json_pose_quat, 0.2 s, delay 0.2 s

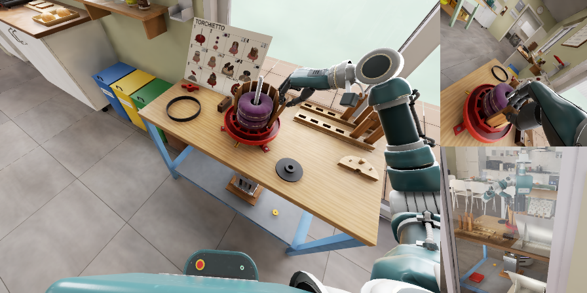R 568 -184 218, 22 18 -96, 45 86 26, 5, tips 16 36 125, 24 57 125, 7 56 125, -10 43 56, -22 42 51. Base. Camera 126 0 574, 58 4 -81, 6 -100 0
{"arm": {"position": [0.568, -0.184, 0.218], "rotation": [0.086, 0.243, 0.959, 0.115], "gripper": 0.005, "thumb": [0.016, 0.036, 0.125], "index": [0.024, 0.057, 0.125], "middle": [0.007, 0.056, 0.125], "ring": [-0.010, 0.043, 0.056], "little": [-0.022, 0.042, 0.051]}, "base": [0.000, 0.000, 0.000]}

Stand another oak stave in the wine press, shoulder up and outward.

{"arm": {"position": [0.568, -0.184, 0.214], "rotation": [0.084, 0.235, 0.961, 0.118], "gripper": 0.000, "thumb": [0.017, 0.046, 0.122], "index": [0.023, 0.053, 0.124], "middle": [0.006, 0.051, 0.123], "ring": [-0.011, 0.043, 0.056]}}
